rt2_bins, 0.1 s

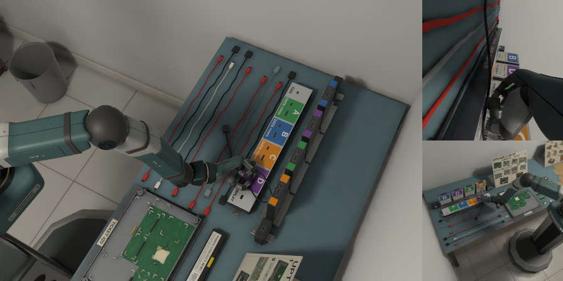R 500 -517 42, 6 -83 -55, 98 -6 19, 6, tips 9 33 105, 18 62 107, 7 45 64. Base. Camera 28 -795 1431, 34 30 -89, 55 -83 -7

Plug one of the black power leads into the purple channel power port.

0 127 128 127 129 127 126 255 128 128 128 128 128 128 128 128 128 128 128 128
